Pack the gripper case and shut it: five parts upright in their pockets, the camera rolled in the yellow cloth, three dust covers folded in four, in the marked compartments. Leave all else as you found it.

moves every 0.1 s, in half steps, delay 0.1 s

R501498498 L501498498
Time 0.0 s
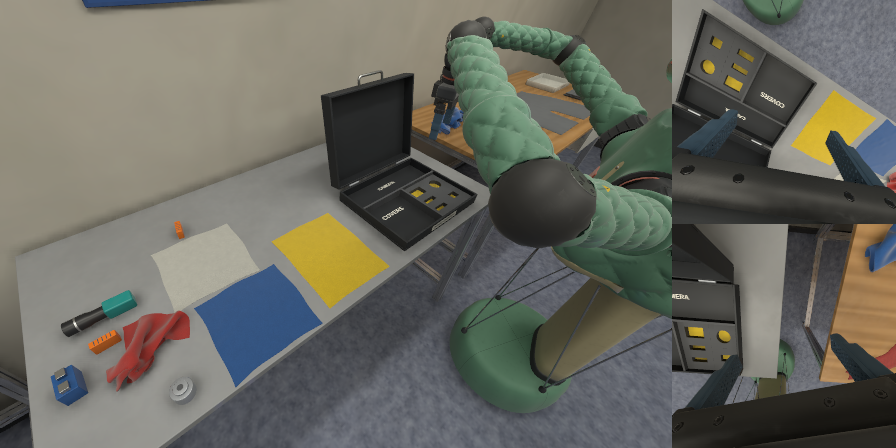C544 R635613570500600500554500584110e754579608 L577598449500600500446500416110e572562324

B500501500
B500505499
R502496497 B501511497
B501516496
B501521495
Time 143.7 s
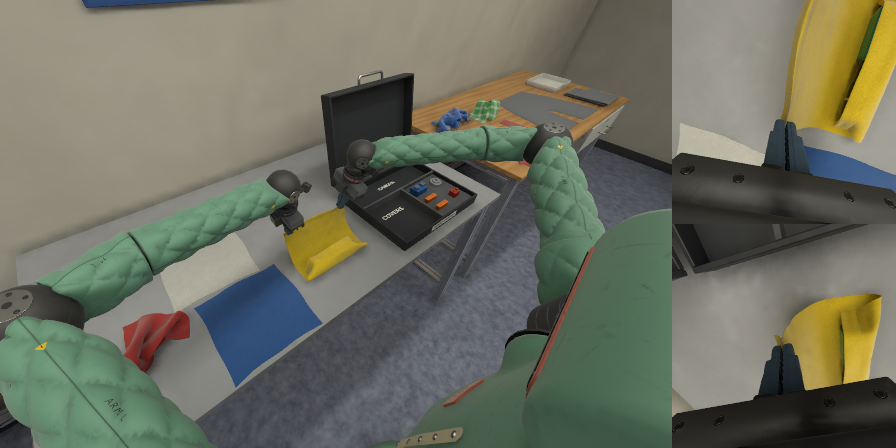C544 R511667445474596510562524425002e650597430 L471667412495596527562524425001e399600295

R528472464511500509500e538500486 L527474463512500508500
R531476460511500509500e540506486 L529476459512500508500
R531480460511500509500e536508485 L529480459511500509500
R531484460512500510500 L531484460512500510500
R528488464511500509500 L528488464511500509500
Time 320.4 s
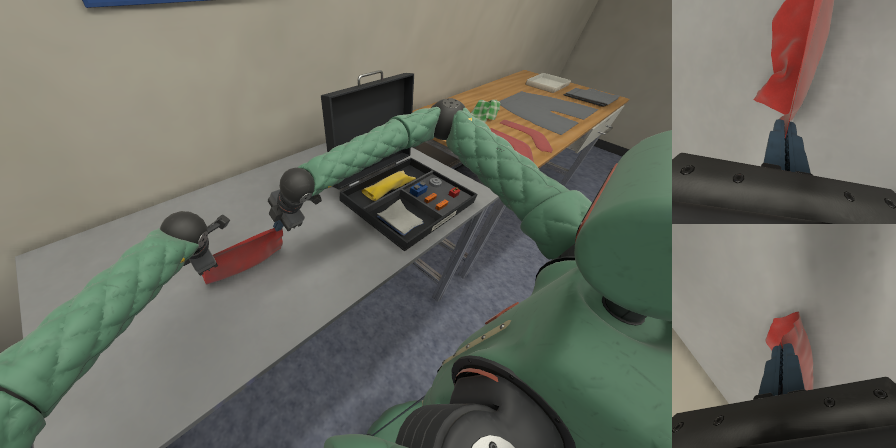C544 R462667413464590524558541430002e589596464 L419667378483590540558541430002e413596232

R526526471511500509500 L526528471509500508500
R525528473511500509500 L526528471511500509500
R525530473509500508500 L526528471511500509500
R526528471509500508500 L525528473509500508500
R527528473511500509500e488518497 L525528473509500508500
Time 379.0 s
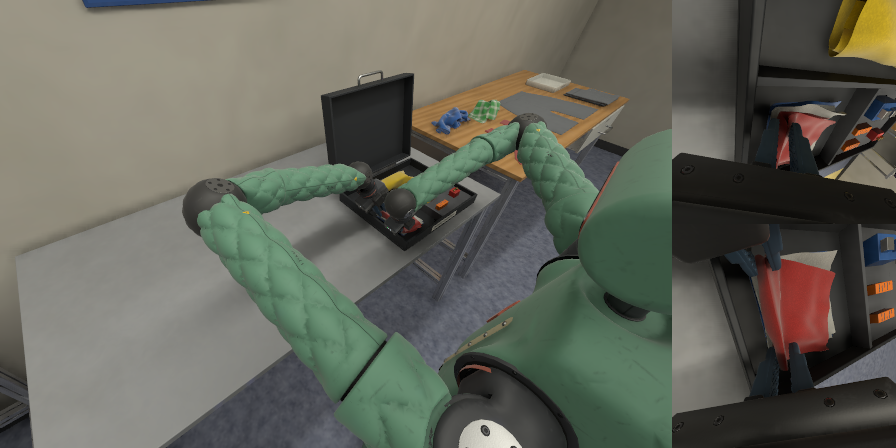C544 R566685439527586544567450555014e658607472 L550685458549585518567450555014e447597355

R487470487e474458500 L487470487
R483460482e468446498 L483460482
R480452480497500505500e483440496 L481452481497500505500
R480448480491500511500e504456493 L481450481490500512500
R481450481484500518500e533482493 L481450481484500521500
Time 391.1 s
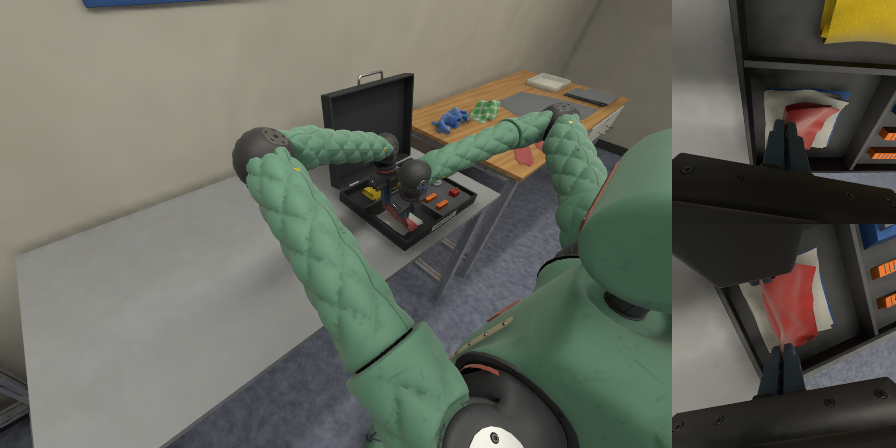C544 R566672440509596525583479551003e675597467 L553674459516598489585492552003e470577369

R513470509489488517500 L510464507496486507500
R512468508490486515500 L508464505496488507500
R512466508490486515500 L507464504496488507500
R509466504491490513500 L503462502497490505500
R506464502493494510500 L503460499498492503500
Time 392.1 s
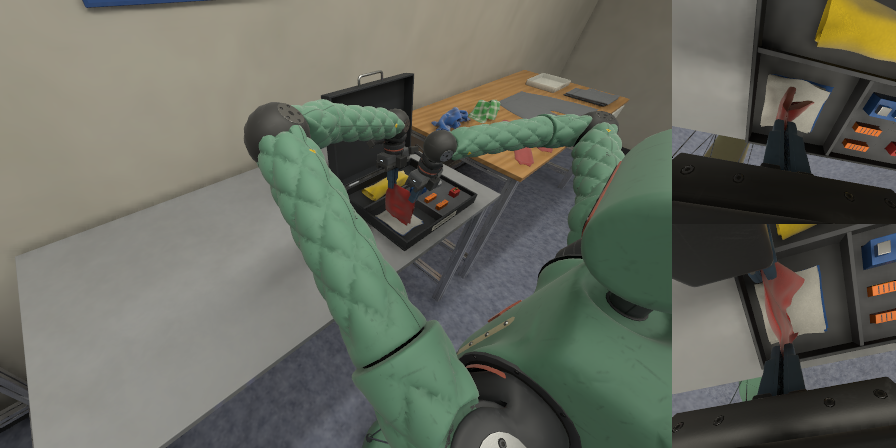C544 R569657443489598514577500563003e698598458 L555657461511598486577500564003e477566369

R499494497
L501498496
hold
hold
hold
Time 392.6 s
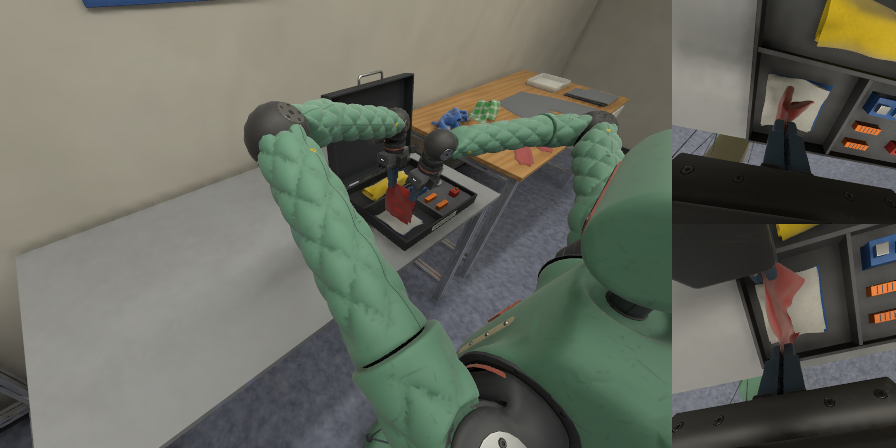C544 R569656443489598514577500563003e698598459 L555656461511598486577500563003e477566369

hold
hold
hold
hold
hold
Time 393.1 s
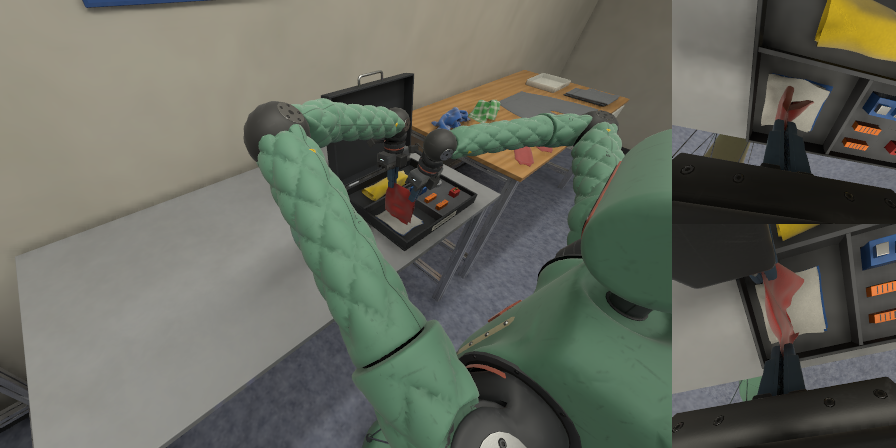C544 R569656443489598514577500563003e698598459 L555656461511598486577500564003e477566369

hold
hold
hold
hold
L498496496 B500499500
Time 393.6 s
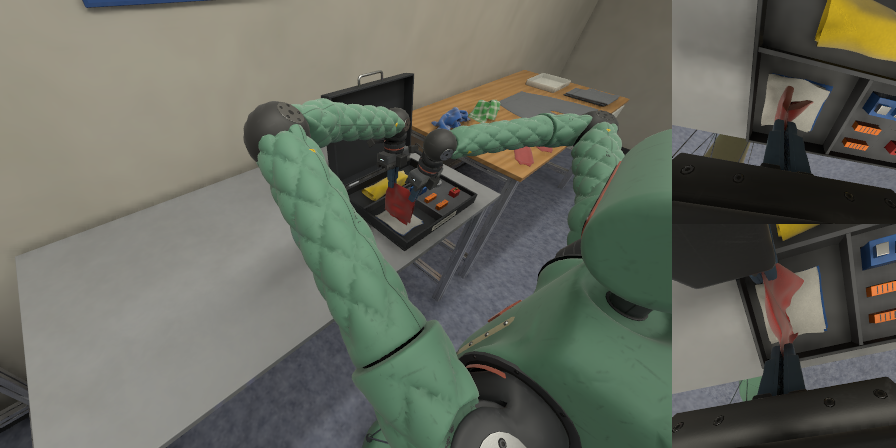C544 R569656443489598514577500563003e698598459 L555656461511598486577500563003e477566369

R497496493 L496496495 B500498500
R495496492 L494496494 B500497500
R492496490 L494498491 B500496500
R490498489e487494506 L490498489 B500494500
R489498488 L489496488 B500493500
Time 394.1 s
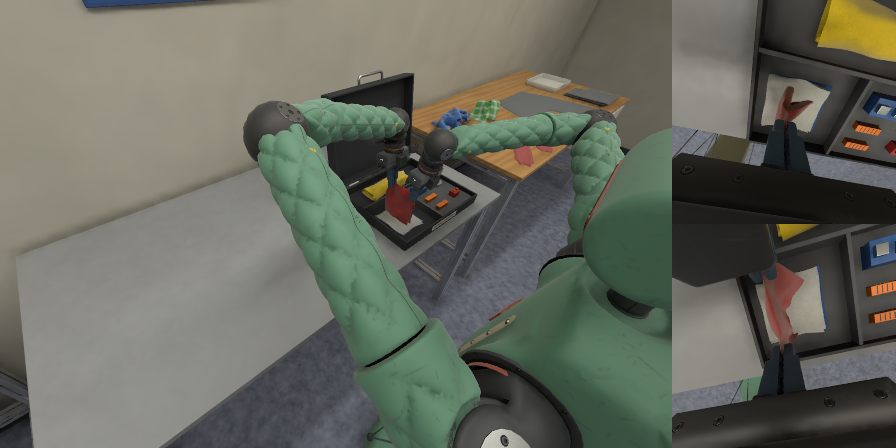C544 R569656443489598514578500563003e698597460 L555657461511598486577500563003e477565369

R487496487 L487496487 B500491500
R485496486 L485496486 B500490500
R485498483 L484496485 B500489500
R483498482 L483496482 B500488499
R480496480 L480496480 B500487499
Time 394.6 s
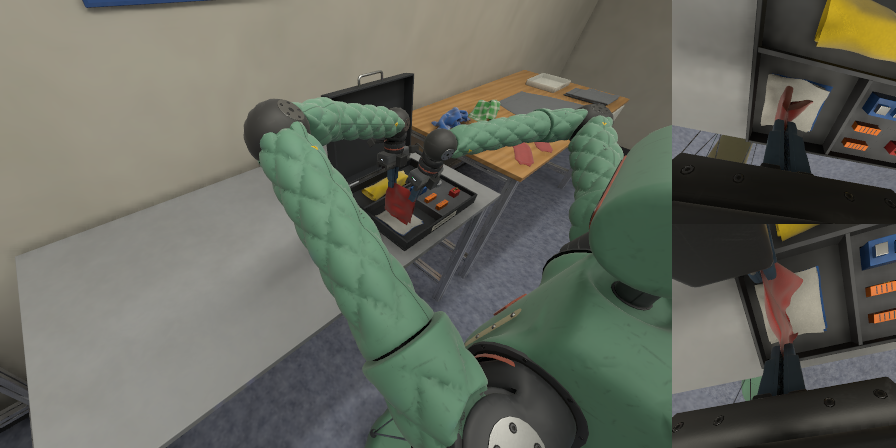C544 R569656443489598514578500563003e697596465 L555656461511598486577500563003e477565370

R478496479 L478496479 B500486500
R478498479 L478496479 B500486500
R475496476 L476496478 B500485500
R476496478 L476496478 B500484500
R475496476e466490511 L476498478 B500483500
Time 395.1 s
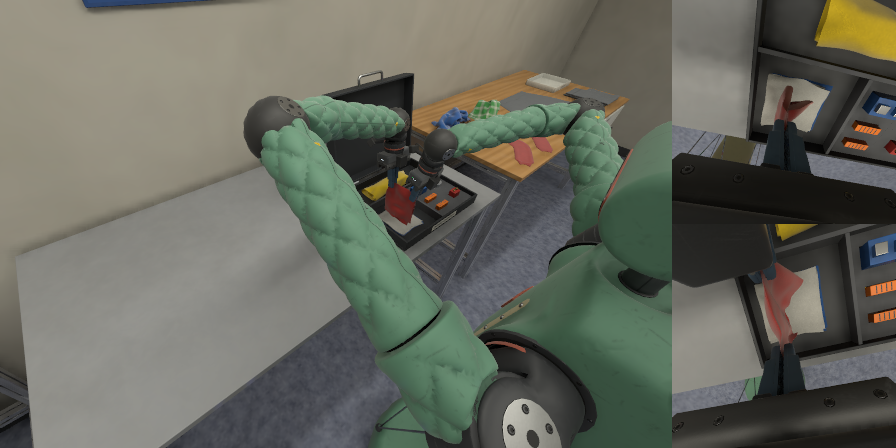C544 R569656443489598514578500563003e694594474 L555656461511598486577500563003e477563370

R475498476 L475496476 B500483500
R475496476 L475496476 B500483500
R474498474 L473496475 B500482499
R473498475 L473498475 B500482499
R473496475 L473498475 B500483500
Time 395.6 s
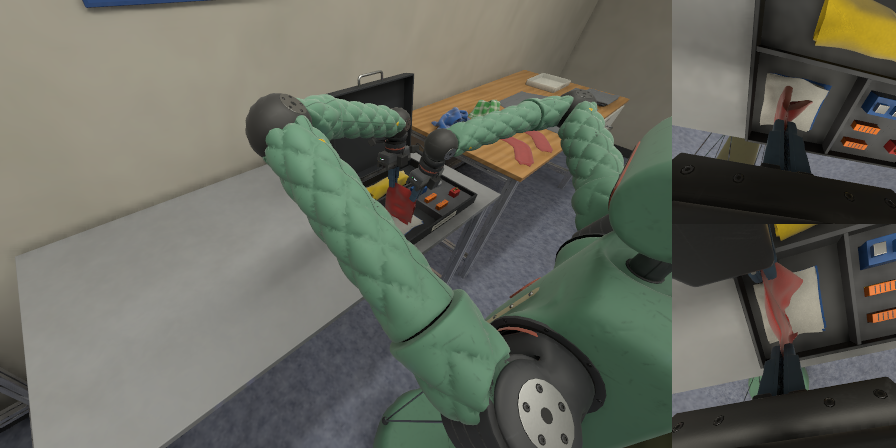C544 R570656444489598514578500563003e692591482 L556656461511598487577500563003e479562370

R475496476 L475498476e486502489 B500483500
R474496474 L473496475 B500483500
R476496475 L478496476 B500483500
R476498478 L476496478 B500484500
R476498478e465494506 L476496478 B500484500
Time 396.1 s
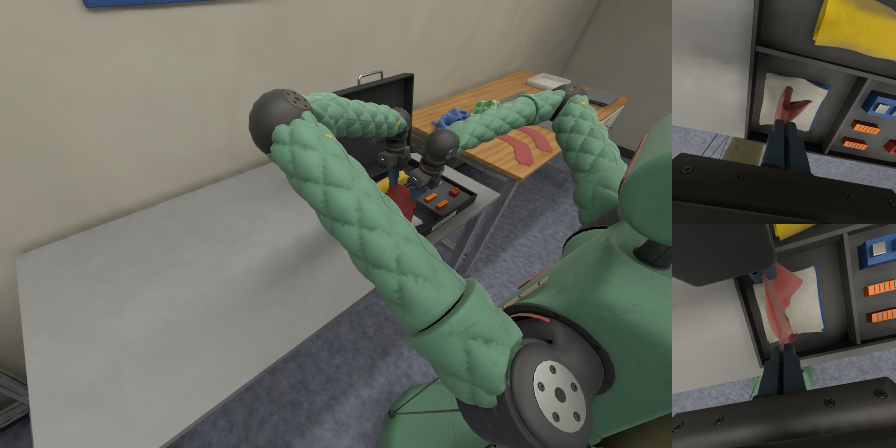C544 R570656444489598514578500563003e688590490 L556656461511598486577500563003e480561370

R478498479 L478496479 B500485500
R478496479 L480496480 B501486500
R480496482 L481496481 B500487500
R480496482 L480498482 B500487499
R483496482 L483498482 B500488500
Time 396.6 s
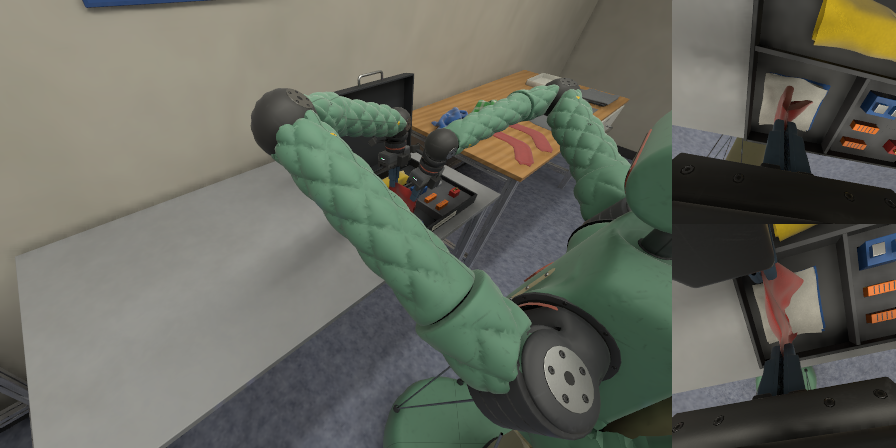C544 R570656444489598514578500563003e686587496 L556656461511598486577500563003e482560370

R485496483 L484496485 B500490500
R485498486 L485498486 B500491500
R487498487 L487496487 B500492500
R490498489 L490498489 B500493500
R494498491 L494498491 B500495500
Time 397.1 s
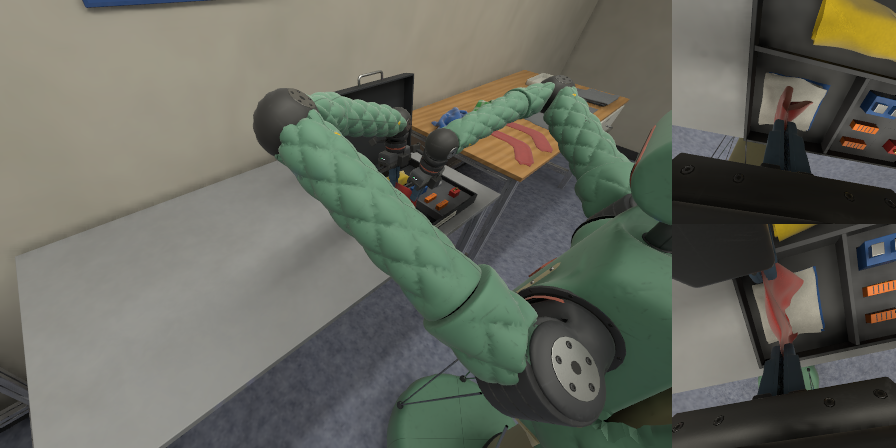C544 R571656444489598514578500563003e684587499 L556656462511598486577500563003e483560370

R495498492 L495498492 B500496500
hold
R499496494 L498496496
hold
hold
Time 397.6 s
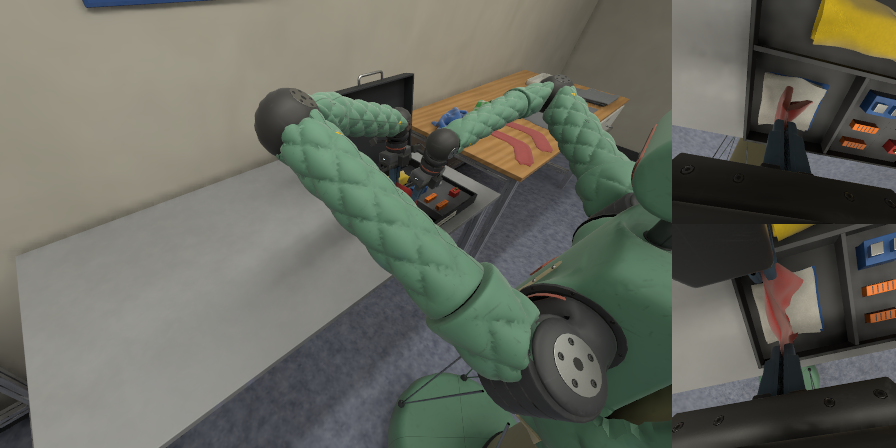C544 R571656444489598514578500563003e684587500 L556656462511598486577500563003e483560370

R499498497
hold
hold
hold
R494496491 L492496490
R484496485 L483496482
